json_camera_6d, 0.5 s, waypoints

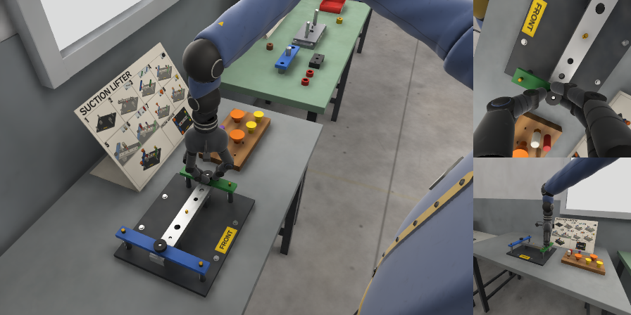R -79 48 1018, -2 71 70, -100 -1 -2, 14, tips 0 -21 175, 15 6 174, -15 25 178. Base. Camera 856, 0 -71 -71
{"arm": {"position": [-0.079, 0.048, 1.018], "rotation": [0.004, 0.702, -0.712, -1.000, -0.010, -0.015], "gripper": 0.014, "thumb": [0.000, -0.021, 0.175], "index": [0.015, 0.006, 0.174], "middle": [-0.015, 0.025, 0.178]}, "base": [0.000, 0.000, 0.000]}

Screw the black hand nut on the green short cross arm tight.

{"arm": {"position": [-0.079, 0.043, 1.023], "rotation": [-0.007, 0.701, -0.713, -1.000, -0.017, -0.006], "gripper": 0.034, "thumb": [0.000, -0.031, 0.176], "index": [0.015, 0.026, 0.177], "middle": [-0.015, 0.033, 0.179]}, "base": [0.000, 0.000, 0.000]}
